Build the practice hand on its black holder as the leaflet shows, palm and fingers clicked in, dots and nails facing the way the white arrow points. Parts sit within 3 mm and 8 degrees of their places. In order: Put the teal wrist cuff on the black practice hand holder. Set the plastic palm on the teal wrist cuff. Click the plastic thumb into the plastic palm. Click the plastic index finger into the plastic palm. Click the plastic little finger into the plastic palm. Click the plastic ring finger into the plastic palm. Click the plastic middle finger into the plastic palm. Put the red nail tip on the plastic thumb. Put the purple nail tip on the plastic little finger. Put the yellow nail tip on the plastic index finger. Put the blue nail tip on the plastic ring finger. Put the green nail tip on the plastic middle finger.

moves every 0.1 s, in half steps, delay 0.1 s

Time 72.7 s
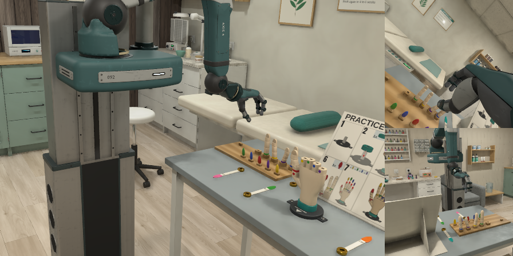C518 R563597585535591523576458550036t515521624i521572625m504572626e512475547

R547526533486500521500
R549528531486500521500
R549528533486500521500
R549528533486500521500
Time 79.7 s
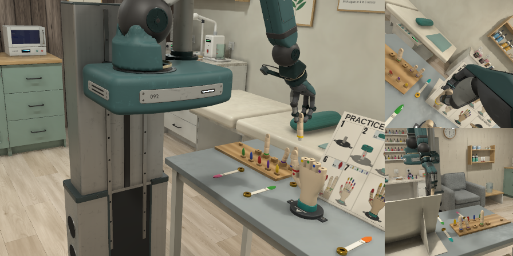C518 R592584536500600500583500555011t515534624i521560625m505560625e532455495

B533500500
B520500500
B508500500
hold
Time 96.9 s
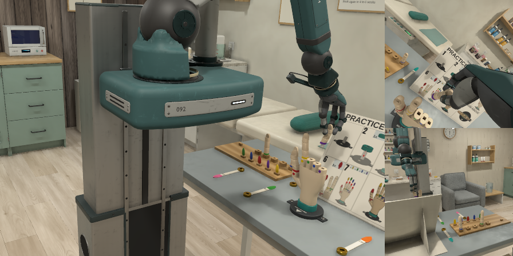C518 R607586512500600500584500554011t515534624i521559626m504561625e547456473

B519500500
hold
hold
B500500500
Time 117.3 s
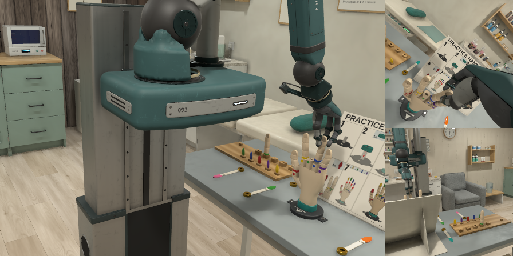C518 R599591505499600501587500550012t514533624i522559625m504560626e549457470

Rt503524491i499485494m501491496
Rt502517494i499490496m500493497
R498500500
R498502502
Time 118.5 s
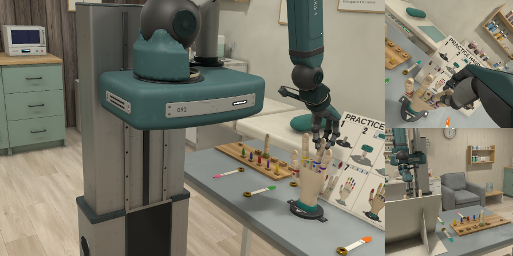C518 R599594506500600502587499550010t515534624i521558625m504559625e550459471

Rt503523491
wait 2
R498510500
R498502500
R500494500
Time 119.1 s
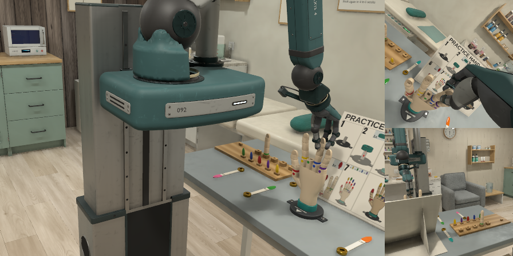C518 R599594506500600502587499550009t515534624i522558625m504559625e550459471

R500490498
R500490498
hold
hold
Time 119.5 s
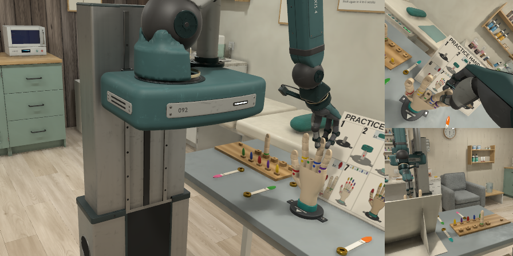C518 R598593505499600501587500550010t516534624i522559625m504559626e550458471

Rt501512496i499492497m500496498
Rt499500500i500499500m500499500
Rt500498500i500502500m500502500
Rt500497500i500504500m500504500
Rt500491500i500511500m500511500
R498500500t500488500i499512500m500511500
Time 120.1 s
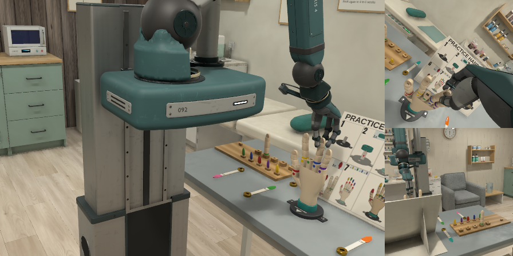C518 R599592505499600502587500550015t516531624i522561625m504561626e549457471

Rt500492500i499508500
Rt500497500
hold
Rt500501500
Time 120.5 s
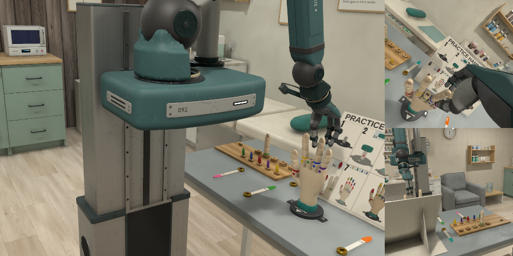C518 R598592505499600502587500550036t515521624i521572626m504572626e549457470

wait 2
R500486500
R500464500
R502450502502498496500
R503450506507498489500
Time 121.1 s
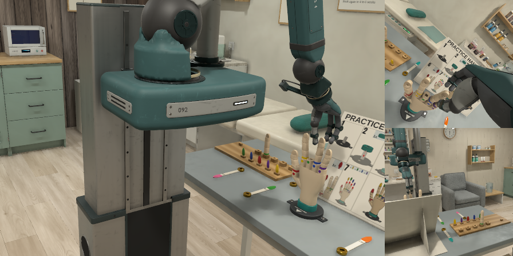C518 R599588505499600502587500550035t516522624i521572626m504572626e547454469

R507462513510498481500
R510480517514496477500
R512490519515496473500
R514494519517496473500
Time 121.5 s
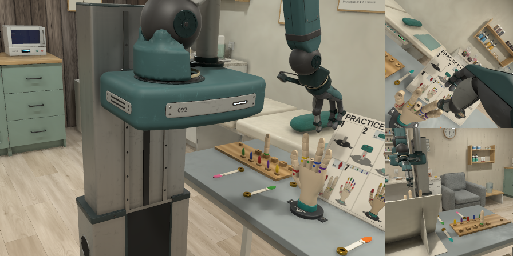C518 R601580508512599509585486551035t516522624i521572626m504572626e544451468

R512496519517498473500
R512494519517498473500
R511494515514498475500
R509496513512498481500
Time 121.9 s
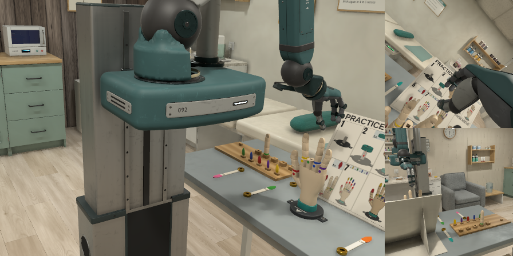C518 R604579513531593520578463550035t516522624i521572626m504572626e547455471

R505498509507498489500
hold
hold
hold
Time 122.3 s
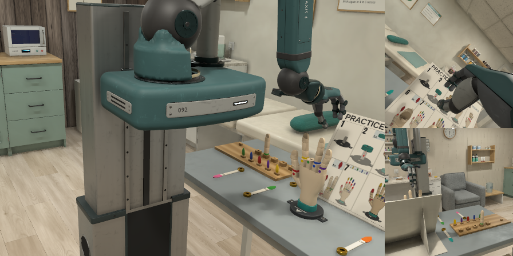C518 R606578515539588526574453549035t516522624i521572626m504572626e549459473

B498500500
B490500500
B480500500
B469500499
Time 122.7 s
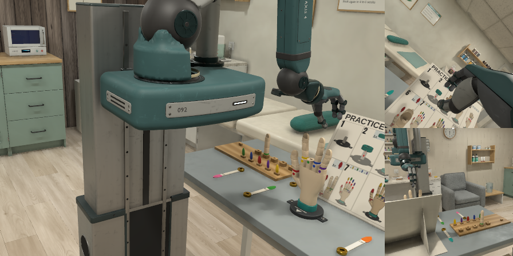C518 R605578516539588526574453548035t516522624i521572626m504572626e548459474

B459500499
B451500499
B444500500
B439500499
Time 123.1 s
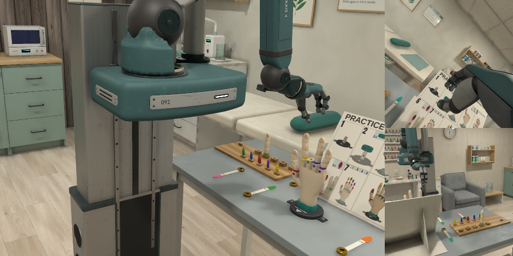C518 R596578530539588526574453548035t516522624i521572626m504572626e539459488

B436500499
B434500499
B433500499
B434500499
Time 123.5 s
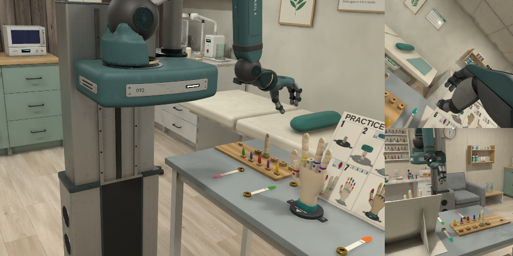C518 R581578553539588525574453548035t516522624i521572626m504572626e524459511

B437500499
B443500499
B450500499
B458500500
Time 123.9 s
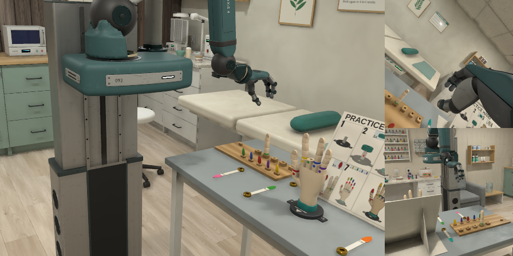C518 R566578575539588525574453548035t516522624i521572626m504572626e509459534

B467500500
B477500500
B488500500
hold
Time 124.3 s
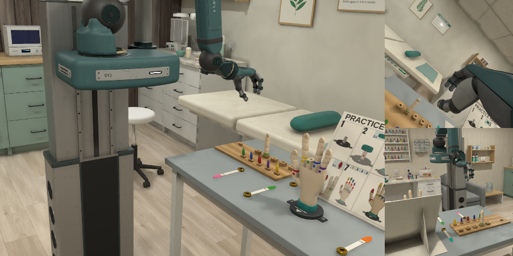C518 R558578588539588525574453548035t516522624i521572626m504572626e501459546

hold
hold
hold
hold
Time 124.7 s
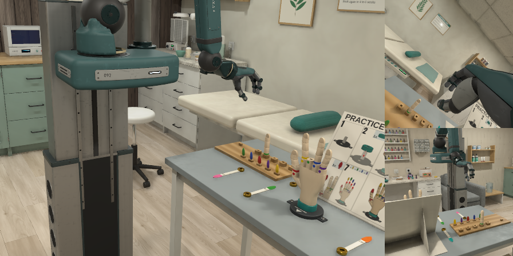C518 R558578588539588525574453548035t516522624i521572626m504572626e500459547

hold
hold
R511514511495500506500
R524532522493500511500
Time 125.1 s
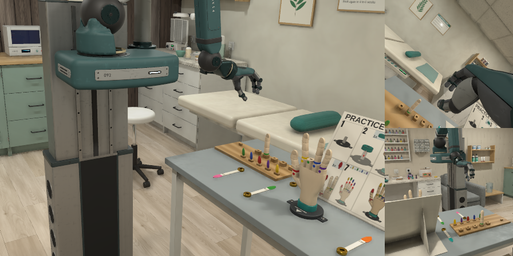C518 R557578588539588525574453548035t516522624i521572626m504572626e500459547

R535546529488500517500
R543552534486498519500
R543552534486498521500
R541552536486500521500
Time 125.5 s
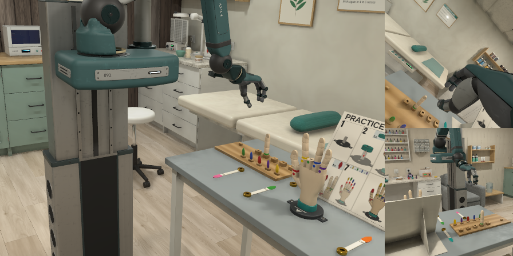C518 R564587594529594519578466552035t516522624i521572626m504572626e504465550

R543554536488500521500
R545554536486500519500
R543554534486498519500
R541552534486498519500
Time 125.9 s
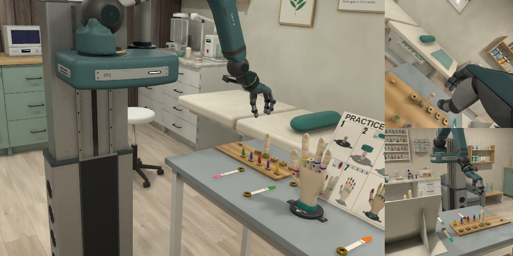C518 R573600601513599509582484555035t516522624i521572626m504572626e508476554

R535542529491500515500
R526532521493500511500
R513516509
R504504502
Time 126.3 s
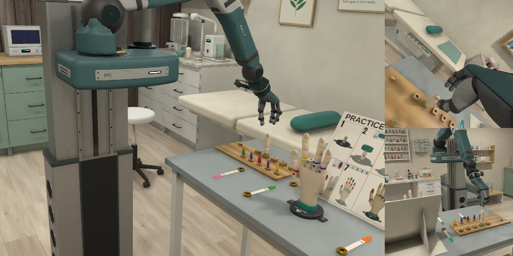C518 R581609607500600500583499556035t516522624i521572626m504572626e512489557

hold
R498500500500500500500
hold
hold
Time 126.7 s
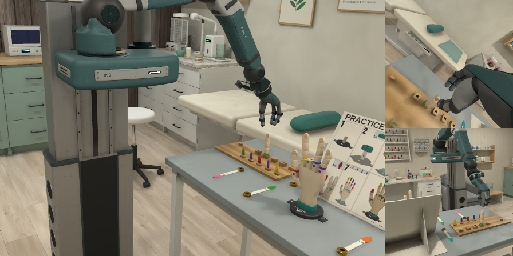C518 R581610608500600500583500556035t516522624i521572626m504572626e512490557

R500498498
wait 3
R502524500
R506548499500502500500
R506556497
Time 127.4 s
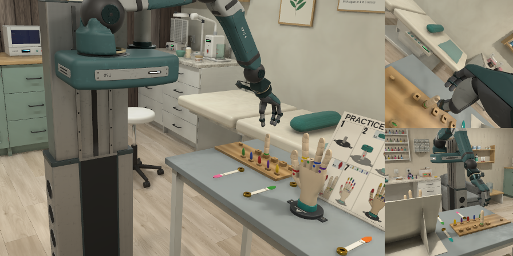C518 R581612608500600500583500556035t516522624i521572626m504572626e513491557

R502548498
R500542498
R498536500
R500522500
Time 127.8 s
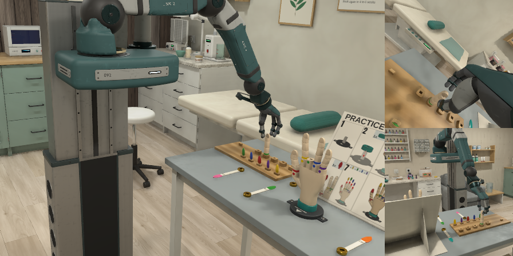C518 R582623607500600500583500556035t516522624i521572626m504572626e515501558

hold
hold
hold
Rt500509501i500495501m500495501
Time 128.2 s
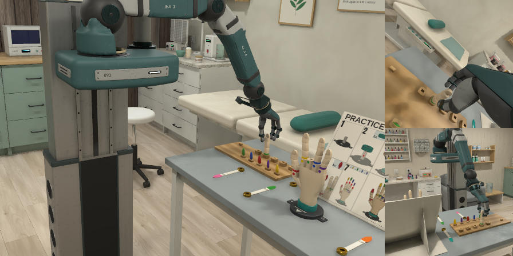C518 R582626607500600500583500556035t516522624i521572626m504572626e515504558

hold
Rt501510500m500494501
Ri500493499m500493499
Ri500493499m500492498
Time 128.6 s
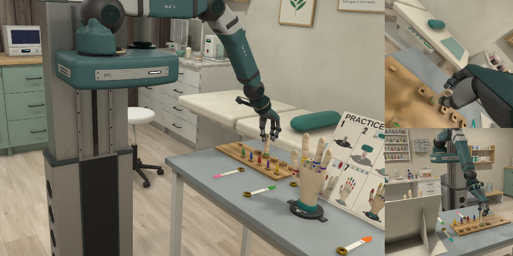C518 R582625607500600500583500556022t516530625i521568627m504567627e515504558

Ri500493499
Rt500502499i500494499
Rt500503499i499494499m500498500
Rt500504499i499493499m500497500
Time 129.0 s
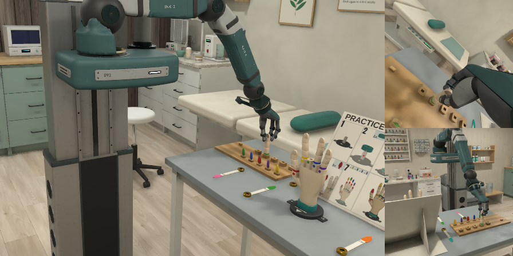C518 R582625607500600500583500556014t516532625i522561626m504560625e515504558

Rt500507498i499493498
Rt500508498i499493498m499497499
Rt500510497i499495498m499498498
R500496500
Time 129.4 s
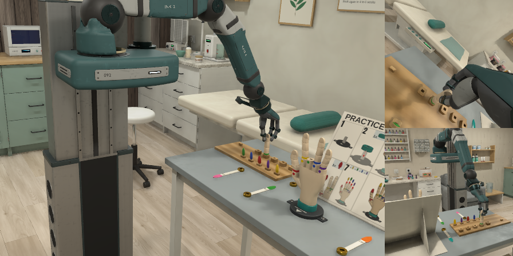C518 R582625607500600500583500556013t516531625i521559626m504559626e515504558

R498478500
R496454498
R489428491
R481408486
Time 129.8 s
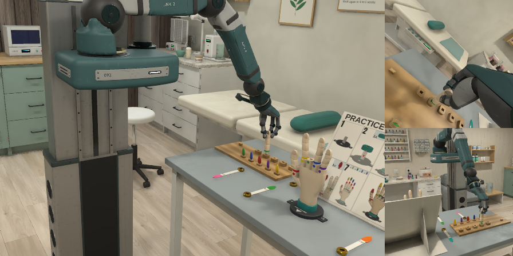C518 R582621607500600500583500556012t515533624i520560626m503559625e514499558

R475396484
R472392481
R464398474
R453406465
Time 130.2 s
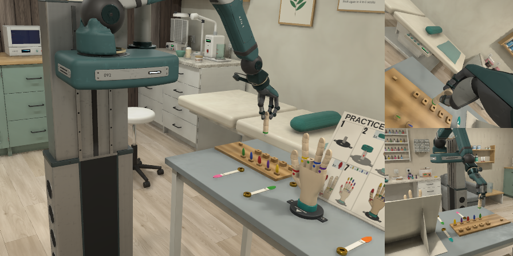C518 R577599604501600501583499555012t515533624i520560626m503559625e509478554

R438424454
R427444447
R431468449
R443486460
